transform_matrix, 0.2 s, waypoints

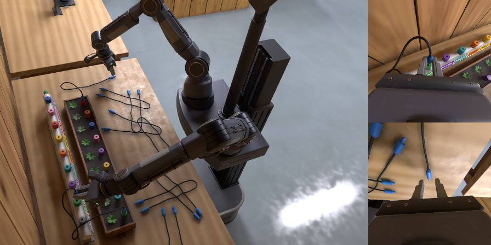R 398 -479 54, -25 -6 -97, 21 -98 1, 29. L 726 226 180, 68 -39 -62, -50 -87 0, 13. Base. Camera 767 863 1326, -35 -54 -76, -90 41 13
right matrix: 0.944 0.212 -0.254 0.398 0.203 -0.977 -0.060 -0.479 -0.261 0.005 -0.965 0.054; gripper: 0.029
left matrix: 0.534 -0.501 0.681 0.726 -0.312 -0.865 -0.392 0.226 0.786 -0.003 -0.619 0.180; gripper: 0.013
base: 0.000 0.000 0.000

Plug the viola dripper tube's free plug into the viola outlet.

right matrix: 0.944 0.212 -0.253 0.398 0.204 -0.977 -0.057 -0.479 -0.259 0.002 -0.966 0.054
left gripper: 0.000
